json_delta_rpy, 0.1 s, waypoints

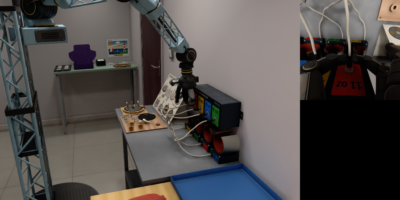R 766 -314 180, 7 0 -100, 9 100 0, 6, tips 0 -16 159, 30 95 176, 0 13 162, -30 95 176. Camera 99 -1534 668, 32 89 -32, 94 -35 -2

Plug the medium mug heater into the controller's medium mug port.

{"arm": {"position": {"x": 15.3, "y": -1.5, "z": 2.8}, "rotation": {"roll": -0.1, "pitch": -1.2, "yaw": 0.1}, "grip": 0.00, "thumb": {"thumb_x": 0.0, "thumb_y": 17.4, "thumb_z": -11.6}, "index": {"index_x": 0.0, "index_y": 0.1, "index_z": -0.1}, "middle": {"middle_x": 0.0, "middle_y": -28.1, "middle_z": -20.0}, "ring": {"ring_x": 0.0, "ring_y": 0.1, "ring_z": -0.1}}}
